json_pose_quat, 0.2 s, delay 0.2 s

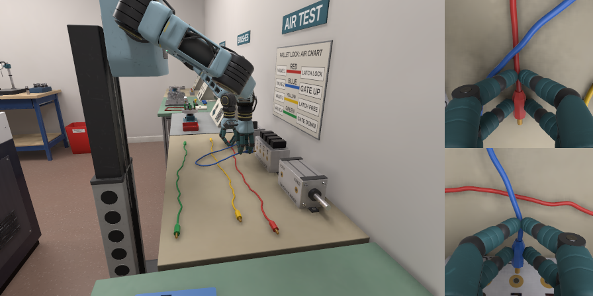R 419 23 59, 1 0 -100, -4 100 0, 0, tips 18 -5 132, 19 9 132, -19 11 131, -19 -13 131. L 402 264 16, 0 0 -100, -100 3 0, 0, tips 19 7 132, 19 -9 132, -19 -12 130, -19 13 131. Base. Camera 155 -936 418, 16 93 -33, 98 -17 0
{"right": {"position": [0.419, 0.023, 0.059], "rotation": [0.006, -0.019, 1.000, 0.001], "gripper": 0.000, "thumb": [0.018, -0.005, 0.132], "index": [0.019, 0.009, 0.132], "middle": [-0.019, 0.011, 0.131], "ring": [-0.019, -0.013, 0.131]}, "left": {"position": [0.402, 0.264, 0.016], "rotation": [0.001, 0.697, -0.717, 0.000], "gripper": 0.000, "thumb": [0.019, 0.007, 0.132], "index": [0.019, -0.009, 0.132], "middle": [-0.019, -0.012, 0.130], "ring": [-0.019, 0.013, 0.131]}, "base": [0.000, 0.000, 0.000]}

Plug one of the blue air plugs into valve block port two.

{"right": {"position": [0.422, 0.022, 0.058], "thumb": [0.018, 0.017, 0.120], "index": [0.019, -0.023, 0.113], "middle": [-0.019, -0.017, 0.115], "ring": [-0.019, 0.014, 0.116]}, "left": {"position": [0.402, 0.265, 0.013], "rotation": [0.000, 0.698, -0.716, -0.001], "thumb": [0.019, -0.016, 0.120], "index": [0.019, 0.022, 0.112], "middle": [-0.019, 0.016, 0.116], "ring": [-0.019, -0.014, 0.116]}}
